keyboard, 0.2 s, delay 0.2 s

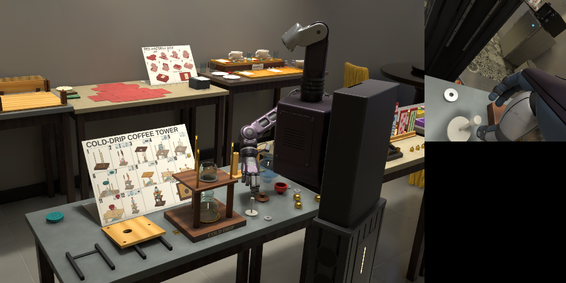R 170 677 1434, 0 100 -8, 8 -8 -99, 36, tips 12 15 105, 20 64 105, 5 64 105, -8 34 56, -17 33 50. Base. Camera 777, 1 33 94, 100 -3 0

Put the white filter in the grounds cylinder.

> f14 x13 thumb 0 1 0 index 0 -2 0 middle 0 -2 0
